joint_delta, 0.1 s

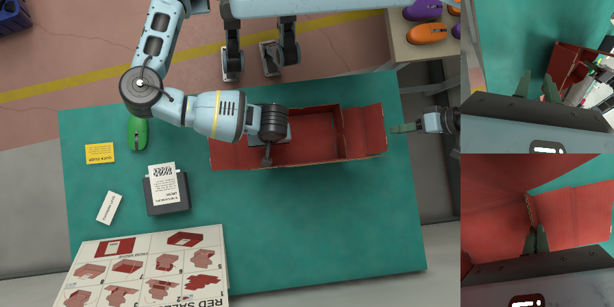R joints 139 26 -98 104 -88 83 -101, 525 -83 849, 16 0 -99, -3 -100 0, 2. L joints 127 64 -84 93 -55 80 -154, 536 291 892, -1 -62 -78, -3 -78 62, 27. Torso joints 272. Base. Camera 603 -208 1869, -6 2 -100, 13 99 1

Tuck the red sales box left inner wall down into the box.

R496498499493505500493498 L484495500513500476505505 B500500500
